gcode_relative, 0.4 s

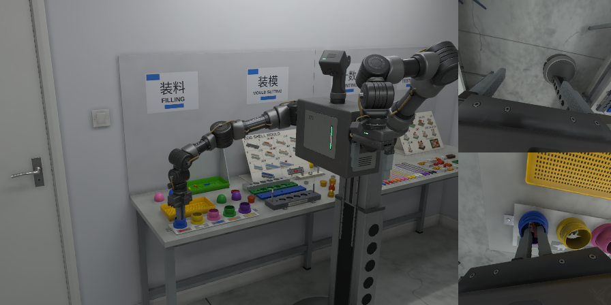R 658 -295 847, 0 0 -100, -91 -43 0, 12. L 358 523 1286, 0 0 -100, 0 -100 0, 110. Base. Camera 1187 1354 1660, -41 -87 -28, -90 43 0

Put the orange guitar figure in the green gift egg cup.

T1 G91 G1 X-7.8 Y-2.4 Z18.6 A-0.1 B0.0 C-11.1 S12.4
